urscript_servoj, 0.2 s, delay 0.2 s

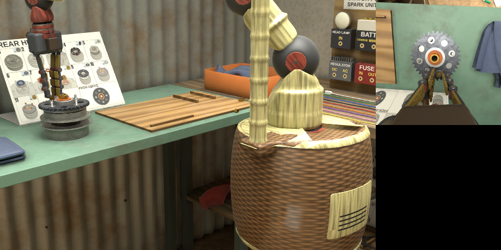R joints -44 39 12 60 -1 71 -148, 557 512 973, -2 -4 -100, -22 98 -4, 21. Torso joints 152. Base. Camera -975 1071 1306, 79 -55 -27, -57 -82 -1
servoj([-0.7764, 0.6827, 0.2086, 1.0479, -0.0144, 1.2441, -2.5768])
rq_move(215)
set_torso([0.152])
set_base([0.000, 0.000, 0.0000])

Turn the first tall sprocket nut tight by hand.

servoj([-0.7492, 0.8729, 0.1157, 0.8450, 0.0511, 1.5166, -1.8967])
set_base([0.000, 0.000, 0.0002])
